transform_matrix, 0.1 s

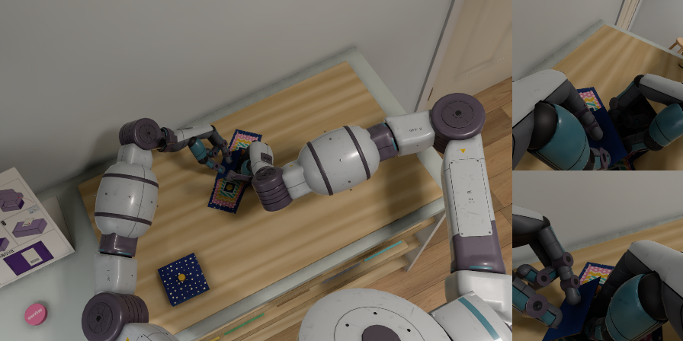R 776 5 39, 36 39 -85, 73 -68 0, 2, tips 21 42 154, 24 74 155, 9 54 92. L 798 50 70, -63 -29 -73, -59 78 20, 5, tips 21 -41 153, 23 -78 156, 9 -55 93. Base. Camera 124 154 1342, 43 -12 -90, -44 -89 -9
right matrix: 0.578 0.735 0.355 0.776 0.625 -0.679 0.386 0.005 0.524 -0.001 -0.852 0.039; gripper: 0.002; thumb: 0.021 0.042 0.154; index: 0.024 0.074 0.155; middle: 0.009 0.054 0.092
left matrix: -0.507 -0.592 -0.626 0.798 -0.557 0.780 -0.286 0.050 0.658 0.204 -0.725 0.070; gripper: 0.005; thumb: 0.021 -0.041 0.153; index: 0.023 -0.078 0.156; middle: 0.009 -0.055 0.093
base: 0.000 0.000 0.000

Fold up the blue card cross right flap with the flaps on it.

right matrix: 0.580 0.735 0.351 0.776 0.633 -0.678 0.374 0.006 0.513 0.005 -0.858 0.028; gripper: 0.013; thumb: 0.013 0.030 0.155; middle: 0.009 0.054 0.093
left matrix: -0.548 -0.606 -0.577 0.812 -0.602 0.764 -0.230 0.065 0.581 0.222 -0.783 0.083; index: 0.023 -0.079 0.156
